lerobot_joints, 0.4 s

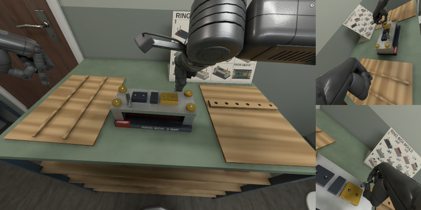R joints 141 34 -97 115 79 -88 88, 522 -99 113, 8 -1 -100, 99 -14 9, 2, tips 18 34 106, 18 56 108, 7 45 63, -10 43 56, -22 41 51. L joints 128 65 -78 96 114 -84 -14, 508 281 153, 0 0 -100, -60 80 0, 0, tips 21 -44 80, 17 -47 124, 6 -43 75, -10 -41 67, -23 -38 60. Torso joints 113. Base. Head -4 30. Camera 226 -6 338, 69 -7 -72, -8 -100 2
{"right_j1.pos": 141.3, "right_j2.pos": 34.3, "right_j3.pos": -97.5, "right_j4.pos": 115.1, "right_j5.pos": 79.4, "right_j6.pos": -87.6, "right_j7.pos": 87.7, "right_grip.pos": 2, "right_thumb_x.pos": 18.1, "right_thumb_y.pos": 34.1, "right_thumb_z.pos": 106.2, "right_index_x.pos": 18.5, "right_index_y.pos": 56.3, "right_index_z.pos": 108.1, "right_middle_x.pos": 6.7, "right_middle_y.pos": 44.8, "right_middle_z.pos": 63.0, "right_ring_x.pos": -9.9, "right_ring_y.pos": 42.9, "right_ring_z.pos": 55.5, "right_little_x.pos": -21.8, "right_little_y.pos": 41.3, "right_little_z.pos": 50.7, "left_j1.pos": 127.8, "left_j2.pos": 64.6, "left_j3.pos": -77.6, "left_j4.pos": 96.2, "left_j5.pos": 114.1, "left_j6.pos": -84.4, "left_j7.pos": -14.4, "left_grip.pos": 0, "left_thumb_x.pos": 21.1, "left_thumb_y.pos": -44.2, "left_thumb_z.pos": 80.2, "left_index_x.pos": 17.3, "left_index_y.pos": -46.9, "left_index_z.pos": 124.2, "left_middle_x.pos": 6.2, "left_middle_y.pos": -43.5, "left_middle_z.pos": 74.7, "left_ring_x.pos": -10.4, "left_ring_y.pos": -40.6, "left_ring_z.pos": 66.5, "left_little_x.pos": -22.6, "left_little_y.pos": -38.5, "left_little_z.pos": 60.1, "t1.pos": 113.1, "forward.pos": 0.0, "left.pos": 0.0, "turn_left.pos": 0.0, "pan.pos": -4.5, "tilt.pos": 30.1}

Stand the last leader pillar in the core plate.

{"right_j1.pos": 141.0, "right_j2.pos": 34.4, "right_j3.pos": -97.6, "right_j4.pos": 115.4, "right_j5.pos": 78.9, "right_j6.pos": -87.4, "right_j7.pos": 88.1, "right_grip.pos": 0, "right_thumb_x.pos": 18.5, "right_thumb_y.pos": 39.6, "right_thumb_z.pos": 103.2, "right_index_x.pos": 19.5, "right_index_y.pos": 49.3, "right_index_z.pos": 104.1, "right_middle_x.pos": 6.7, "right_middle_y.pos": 44.6, "right_middle_z.pos": 63.3, "right_ring_x.pos": -10.0, "right_ring_y.pos": 43.1, "right_ring_z.pos": 55.2, "right_little_x.pos": -21.4, "right_little_y.pos": 41.3, "right_little_z.pos": 50.7, "left_j1.pos": 127.8, "left_j2.pos": 64.6, "left_j3.pos": -77.6, "left_j4.pos": 96.2, "left_j5.pos": 114.1, "left_j6.pos": -84.4, "left_j7.pos": -14.4, "left_grip.pos": 0, "left_thumb_x.pos": 21.1, "left_thumb_y.pos": -44.4, "left_thumb_z.pos": 80.2, "left_index_x.pos": 17.0, "left_index_y.pos": -48.3, "left_index_z.pos": 124.6, "left_middle_x.pos": 6.1, "left_middle_y.pos": -43.3, "left_middle_z.pos": 75.0, "left_ring_x.pos": -10.1, "left_ring_y.pos": -40.2, "left_ring_z.pos": 66.8, "left_little_x.pos": -22.6, "left_little_y.pos": -38.5, "left_little_z.pos": 60.0, "t1.pos": 113.1, "forward.pos": 0.0, "left.pos": 0.1, "turn_left.pos": 0.0, "pan.pos": -4.4, "tilt.pos": 30.1}
